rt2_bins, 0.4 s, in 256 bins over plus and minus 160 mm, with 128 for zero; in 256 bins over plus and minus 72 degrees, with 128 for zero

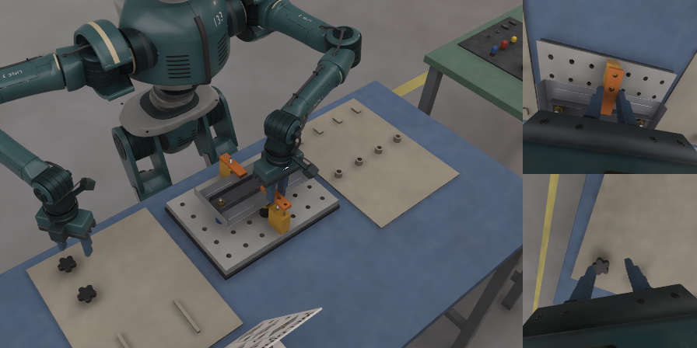R 283 -458 930, -1 0 -100, 79 62 0, 52. L 468 -26 987, -1 -2 -100, 0 -100 2, 23. Base. Camera 1122 -622 1971, -53 45 -72, 62 78 3

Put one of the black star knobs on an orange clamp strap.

0 123 111 115 127 128 127 134 128 128 128 128 128 128 255 128 128 128
